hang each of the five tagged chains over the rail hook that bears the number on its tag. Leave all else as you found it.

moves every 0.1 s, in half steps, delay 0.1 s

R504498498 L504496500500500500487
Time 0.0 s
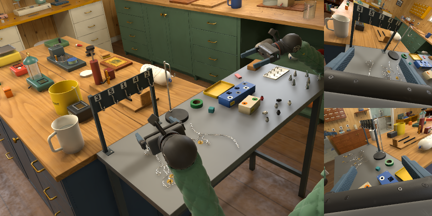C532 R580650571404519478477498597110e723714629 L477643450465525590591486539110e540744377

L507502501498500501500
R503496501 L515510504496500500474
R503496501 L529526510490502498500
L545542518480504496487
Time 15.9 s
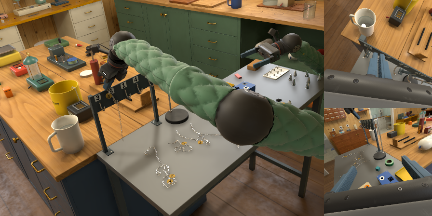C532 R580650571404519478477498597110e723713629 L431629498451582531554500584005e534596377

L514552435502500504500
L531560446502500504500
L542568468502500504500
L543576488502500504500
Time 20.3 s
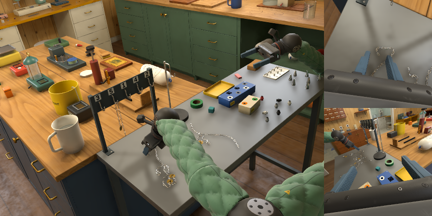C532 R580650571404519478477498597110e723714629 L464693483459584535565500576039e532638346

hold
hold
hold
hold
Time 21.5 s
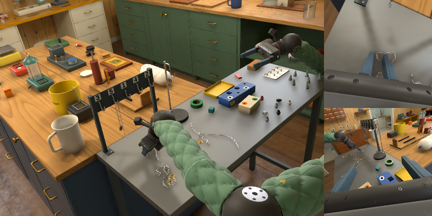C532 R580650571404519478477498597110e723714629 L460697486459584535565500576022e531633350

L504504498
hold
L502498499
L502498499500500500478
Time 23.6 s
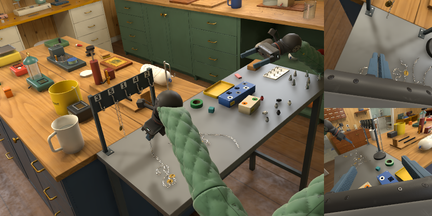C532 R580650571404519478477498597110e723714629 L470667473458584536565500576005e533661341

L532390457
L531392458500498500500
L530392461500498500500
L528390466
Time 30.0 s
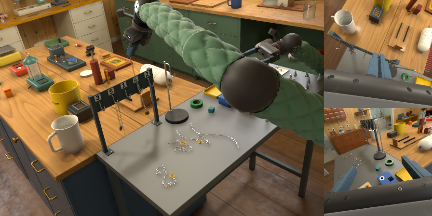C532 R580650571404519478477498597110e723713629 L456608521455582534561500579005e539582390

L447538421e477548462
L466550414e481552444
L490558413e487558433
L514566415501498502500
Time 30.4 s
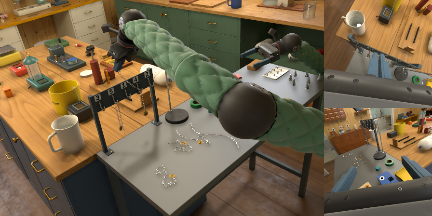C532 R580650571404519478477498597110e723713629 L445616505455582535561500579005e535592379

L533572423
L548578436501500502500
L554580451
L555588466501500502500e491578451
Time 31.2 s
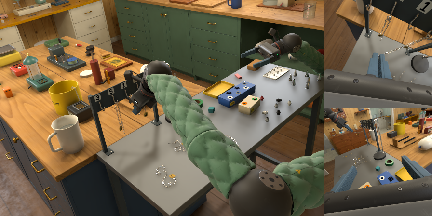C532 R580650571404519478477498597110e723714629 L460651485452580536560500580005e535623350

L528594547
L516580559
L507568564503500501500
L503554561
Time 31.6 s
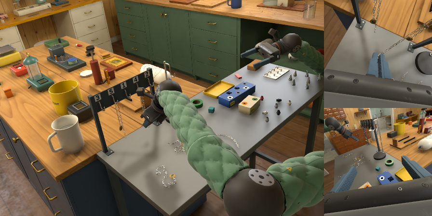C532 R580650571404519478477498597110e723714629 L464671494451579536560501580005e532622354

L501534551
L500518536
R504496498 L502508521501502502525
L502500508
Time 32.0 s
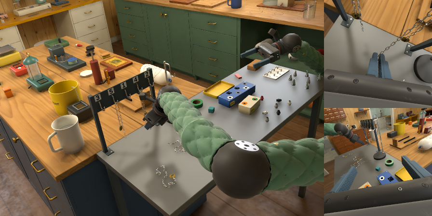C532 R580650571404519478477498597110e723714629 L464680505451579537560500580005e529615365

hold
L503496501
hold
hold
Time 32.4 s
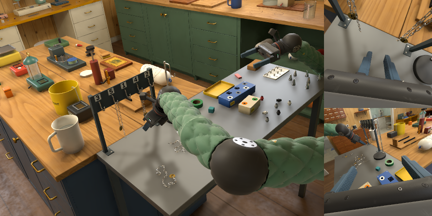C532 R580650571404519478477498597110e723714629 L464681507450578538561500580030e528614367

hold
hold
hold
hold
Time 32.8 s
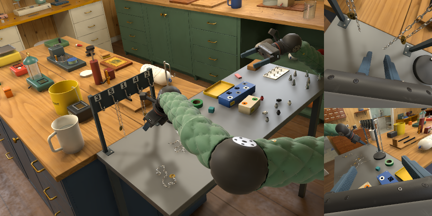C532 R580650571404519478477498597110e723714629 L464681507450578538561500580030e528614367

L501494497
hold
hold
L504496498
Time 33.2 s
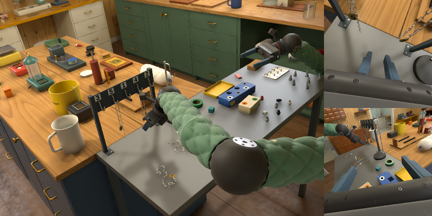C532 R580650571404519478477498597110e723714629 L464681506450578538561500580030e528614367

hold
hold
hold
L512496492500502500503
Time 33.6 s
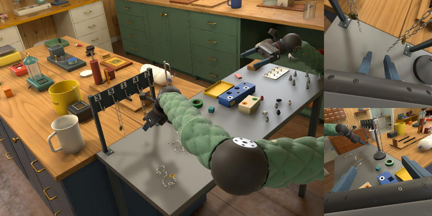C532 R580650571404519478477498597110e723714629 L464681506450578538561500580030e528615366

L524496486499506498506e496520488
L547498481496514497500e500526478
L567504487496522497504
L579508501496528496500
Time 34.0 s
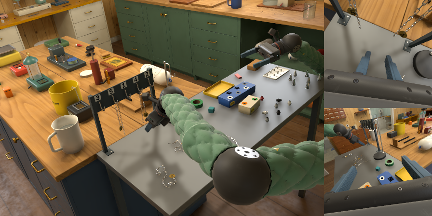C532 R580650571404519478477498597110e723714629 L468681504453579539564500577036e529619362

L581512515493532495500
L581518529492536493500
L576522536493534495500
R503498501 L566530539493530495500
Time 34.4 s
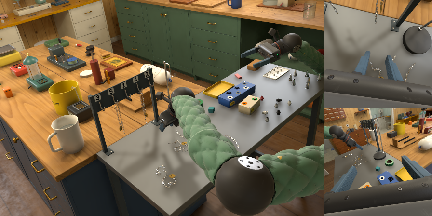C532 R580650571404519478477498597110e723714629 L486685508467583545581501558038e529620361

L554534536496524496500
L532530524
L515520513499504498500
R503496496 L505508506500502500500
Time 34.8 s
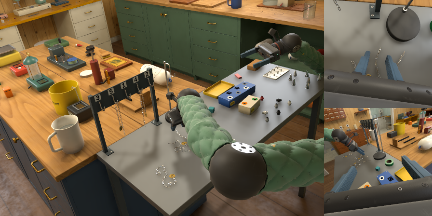C532 R580651571404519478477498597110e723714629 L495692515475585546588500547038e527617367

R504496498
hold
L504496498
hold
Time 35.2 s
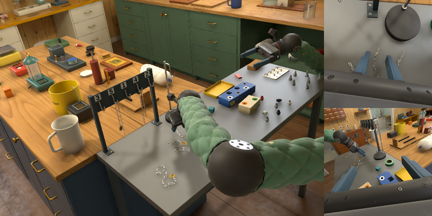C532 R580650571404519478477498597110e723714629 L495693515476585547589500546038e527617368

hold
hold
L503498501
hold
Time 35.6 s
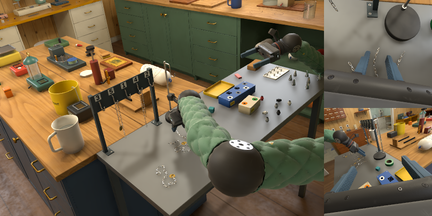C532 R580650571404519478477498597110e723714629 L495693515476585547589500546038e527617368

hold
hold
hold
hold
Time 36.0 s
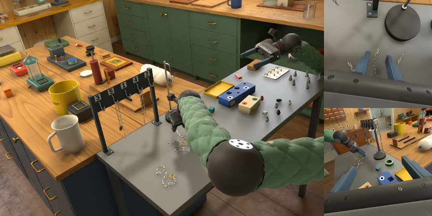C532 R580650571404519478477498597110e723714629 L495693515476585547589500546038e527617368

L499502507500500500484
L495510516
L490520521
L492524520
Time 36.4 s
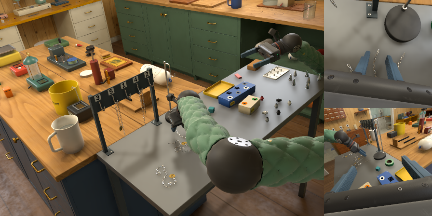C532 R580650571404519478477498597110e723714629 L494694517476585547589500546038e526615370

L495520512
L500514504
L504506498
hold
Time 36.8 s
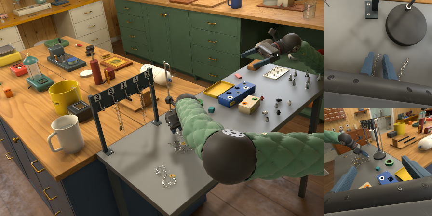C532 R580650571404519478477498597110e723714629 L492700520476585547589500546022e525615374

hold
hold
L502496499500500500478
hold
hold
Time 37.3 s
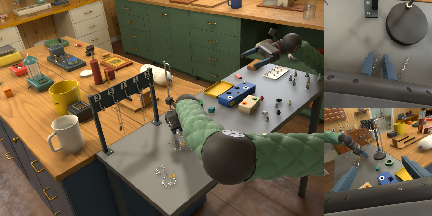C532 R580650571404519478477498597110e723714629 L493700520476585547589500546017e525615374

hold
hold
hold
hold
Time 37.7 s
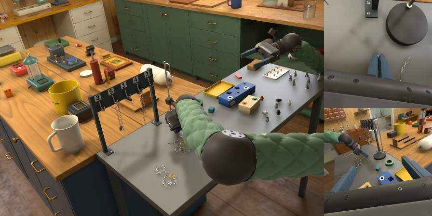C532 R580650571404519478477498597110e723714629 L493700520476585547589500546004e525615374

hold
hold
hold
L505484497e496502506
L508468494
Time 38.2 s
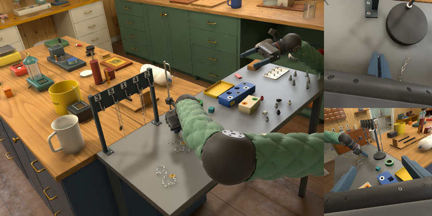C532 R580650571404519478477498597110e723714629 L493699520476585547589500546004e525615374

L516442488
L522416485
L526398480500498500500
L529390477500494500500
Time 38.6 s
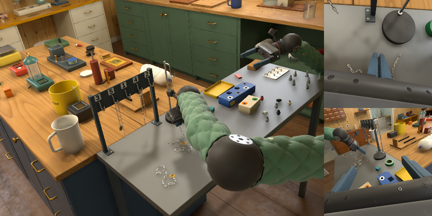C532 R580650571404519478477498597110e723714629 L496687517476585547589500546004e527614369

L529390477501492502500e520478481
L528388480501490502500e520476486
L527386478500488500500e521468489
L527388478500486500500e523462493
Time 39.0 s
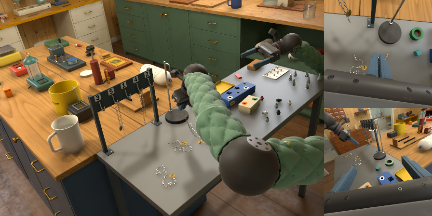C532 R580650571404519478477498597110e723714629 L501664513472584546586500551004e532611362

L527386478501486502500
L525386479501484502500
L519386479501484502500
L512384479501484502500
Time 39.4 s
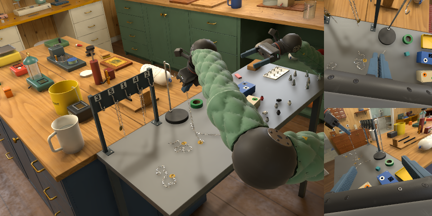C532 R580650571404519478477498597110e723714629 L506638508466584543579500562004e540601358

L496394478501484502500e523460506
L475402477501484502500e519466511
L447416475501484502500e511474513
L424432473501482502500e504482513
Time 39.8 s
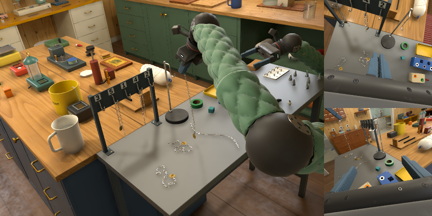C532 R580650571404519478477498597110e723714629 L501619503461583540571500570004e545595358

L405450471502482504500
L396464471502482504500
L394474475502484504500
L388480477502484504500
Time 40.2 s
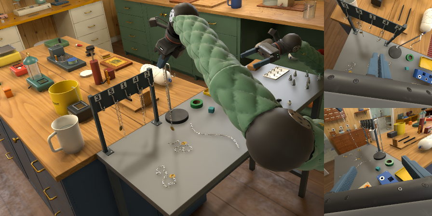C532 R580650571404519478477498597110e723714629 L483611497456582536563500577004e545594359

L387486480502484504500
L389488484501486502500e478496542
L390492490501488502500
L389494497501490502500
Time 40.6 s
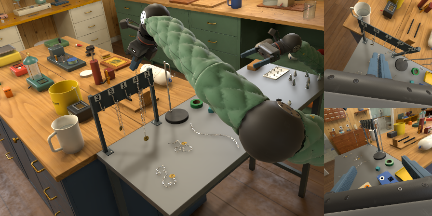C532 R580650571404519478477498597110e723714629 L459609493452582532555500583004e543592364

L400494505502492504500
L415494513
L427494520
L441496525
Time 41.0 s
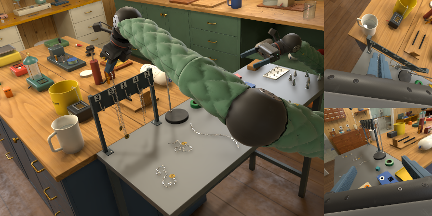C532 R580650571404519478477498597110e723714629 L436608495450581530551500586004e537590377

L457496526
L470496524501498502500
L482494518e484502544
L493496513
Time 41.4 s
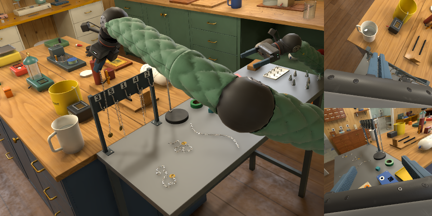C532 R580650571404519478477498597110e723714629 L429609499450581530551500586004e536589384

hold
L503496501
hold
hold
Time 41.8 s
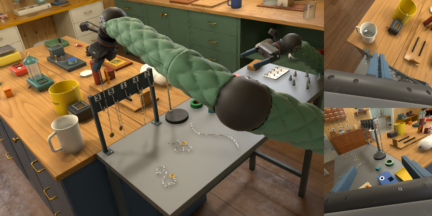C532 R580650571404519478477498597110e723714629 L428608500449581530551500586004e535589386

hold
hold
hold
hold
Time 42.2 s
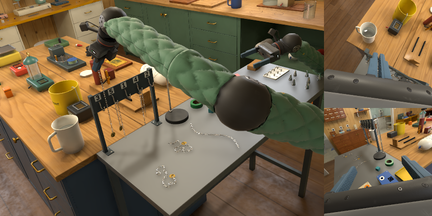C532 R580650571404519478477498597110e723714629 L428609500449581530551500586004e535589386

hold
hold
hold
hold
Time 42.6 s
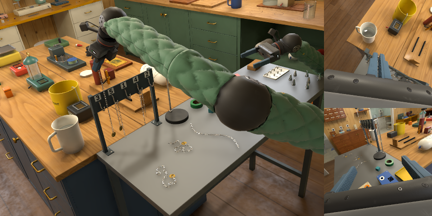C532 R580650571404519478477498597110e723714629 L428609500449581530551500586004e535589386

hold
hold
hold
hold
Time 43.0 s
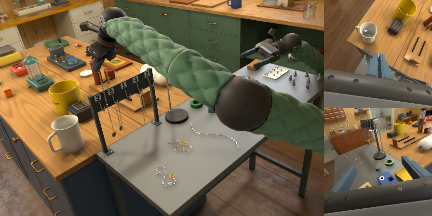C532 R580650571404519478477498597110e723714629 L428609500449581530551500586004e535589386

hold
hold
hold
hold
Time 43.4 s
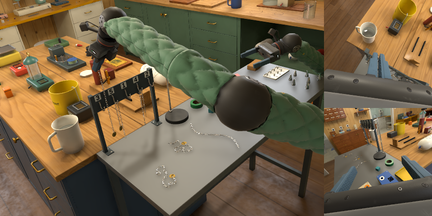C532 R580650571404519478477498597110e723714629 L428609500449581530551500586004e535589386

hold
hold
hold
hold
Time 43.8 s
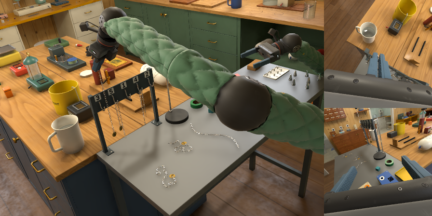C532 R580650571404519478477498597110e723714629 L428609500449581530551500586004e535589386

hold
hold
hold
hold
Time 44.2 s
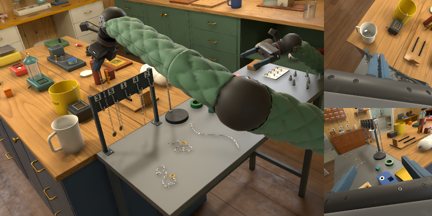C532 R580650571404519478477498597110e723714629 L428609500449581530551500586004e535589386

hold
hold
hold
hold
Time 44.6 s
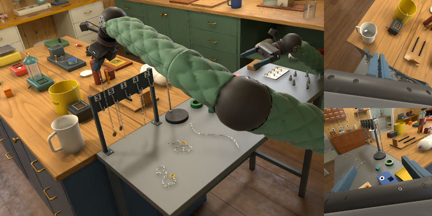C532 R580650571404519478477498597110e723714629 L428609500449581530551500586004e535589386

hold
hold
hold
hold
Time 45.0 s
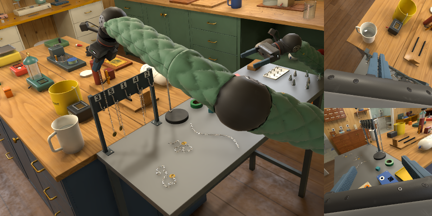C532 R580650571404519478477498597110e723714629 L428609500449581530551500586004e535589386

hold
hold
hold
hold
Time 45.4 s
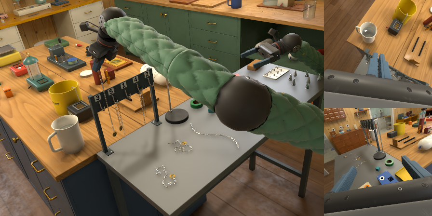C532 R580650571404519478477498597110e723714629 L428609500449581530551500586004e535589386

hold
hold
hold
hold
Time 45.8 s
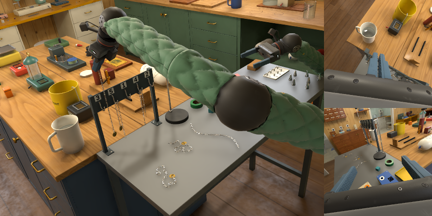C532 R580650571404519478477498597110e723714629 L428609500449581530551500586004e535589386

hold
hold
hold
hold
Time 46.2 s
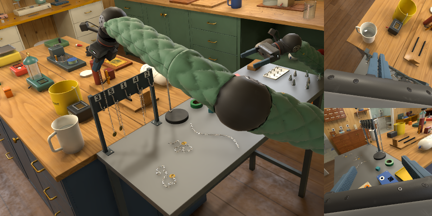C532 R580650571404519478477498597110e723714629 L428609500449581530551500586004e535589386

hold
hold
hold
hold
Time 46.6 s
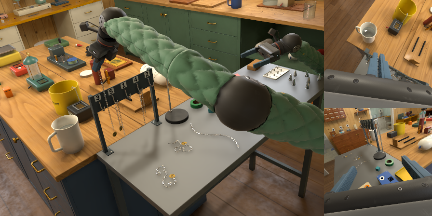C532 R580650571404519478477498597110e723714629 L428609500449581530551500586004e535589386

hold
hold
hold
hold
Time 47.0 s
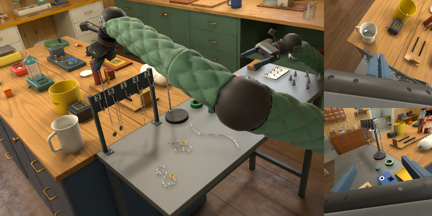C532 R580650571404519478477498597110e723714629 L428609500449581530551500586004e535589386

hold
hold
hold
hold
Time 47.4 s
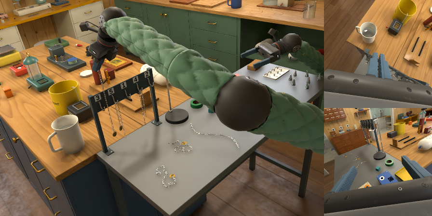C532 R580650571404519478477498597110e723714629 L428609500449581530551500586004e535589386

L502496499
L496496493
L489496487
L476496474
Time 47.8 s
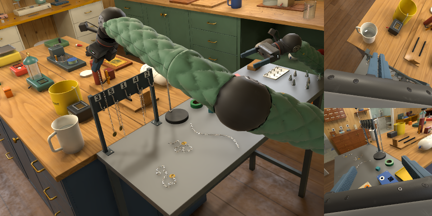C532 R580650571404519478477498597110e723714629 L427609499449581530551500586004e534589386

L462498463
L446504449
L433514437
L438530424e476542492
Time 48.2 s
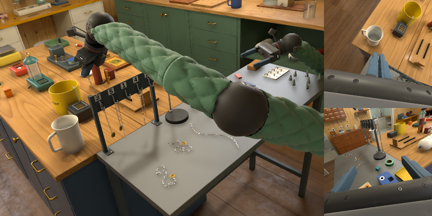C532 R580650571404519478477498597110e723714629 L417610491450581530551499586004e533592386

L454544416e479550470
L477556409e487556446
L501562412499500503500
L526570418
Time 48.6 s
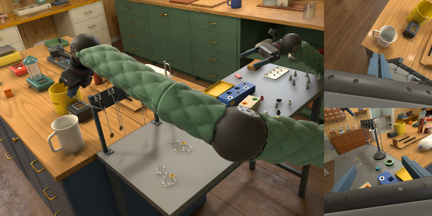C532 R580650571404519478477498597110e723714629 L409621473449581530551500586004e530601377

L543574429501500502500
L555582448501500502500
L557592467501500502500e499594431
L553598489501500502500
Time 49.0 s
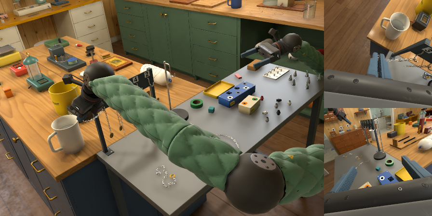C532 R580650571404519478477498597110e723714629 L417637460447579531551501586004e533617356

L547604506504500503500
L540600527
L537596542501500502500
L523582556501500502500
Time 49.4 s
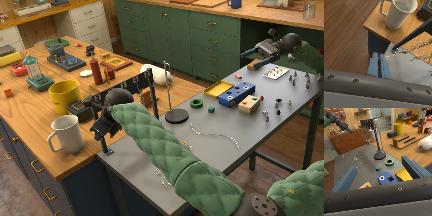C532 R580650571404519478477498597110e723714629 L426661465446578532550500586004e532636347

L514576564502500504500
L506556562
L502538553
L501522538
